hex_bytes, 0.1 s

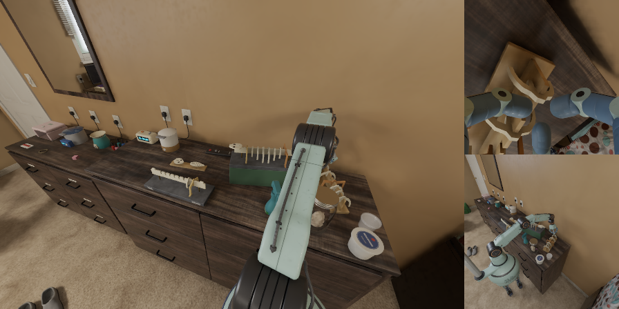R 481 547 703, 32 95 -3, 94 -32 -7, 20, tips 0 -18 133, 15 9 133, -15 9 133. Base. Head -64 36. Camera 1580, 0 59 81, 100 0 0

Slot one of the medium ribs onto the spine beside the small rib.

8007F182B800800800DC5800800800800800800800800800800800800800800
